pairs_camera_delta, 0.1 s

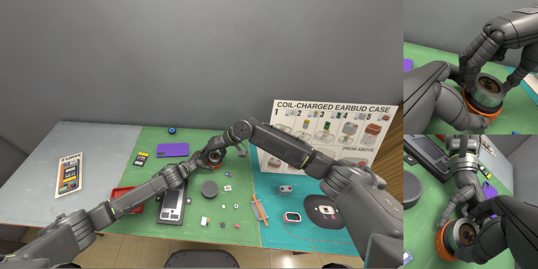R 54 91 681, 2 64 77, -99 -7 8, 44, tips 12 11 104, 20 67 105, 4 67 105, -8 35 48, -18 34 43. L 40 113 705, 86 25 44, 10 77 -63, 56, tips 13 -6 105, 20 -75 105, 6 -73 105, -9 -36 47, -18 -35 42. Base. Camera 1438, 0 -64 -77

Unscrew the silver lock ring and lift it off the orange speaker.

R: position x=-1 y=+0 z=+0 rotation rx=-0.6 ry=-25.0 rz=-28.7 grip=-15 thumb thumb_x=+4 thumb_y=+43 thumb_z=-17 index index_x=-2 index_y=-23 index_z=-6 middle middle_x=+0 middle_y=-22 middle_z=-8 ring ring_x=+0 ring_y=+0 ring_z=+0 little little_x=+0 little_y=+0 little_z=+0 | L: position x=+0 y=+0 z=+1 rotation rx=+0.0 ry=+0.0 rz=+0.1 grip=-15 thumb thumb_x=+2 thumb_y=-43 thumb_z=-13 index index_x=-2 index_y=+24 index_z=-3 middle middle_x=+0 middle_y=+21 middle_z=-4 ring ring_x=+0 ring_y=+0 ring_z=+0 little little_x=+0 little_y=+0 little_z=+0 | base forward=+0 left=+0 turn_left=+0.0
